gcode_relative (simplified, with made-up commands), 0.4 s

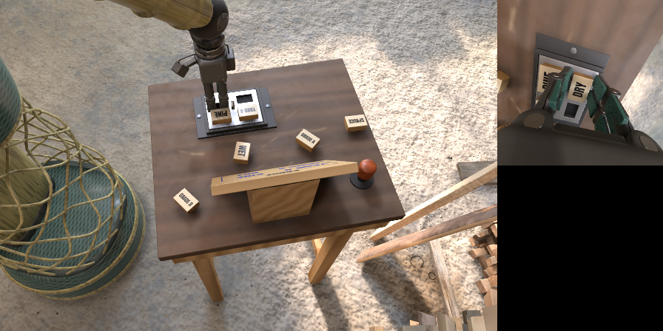R 652 146 40, 1 -1 -100, -34 94 -1, 39. Base. Camera 842 -423 753, -10 48 -87, 98 18 -1

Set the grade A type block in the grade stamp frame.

G91 G1 X5.5 Y-0.8 Z28.8 A-0.1 B0.6 C3.0 S39.1
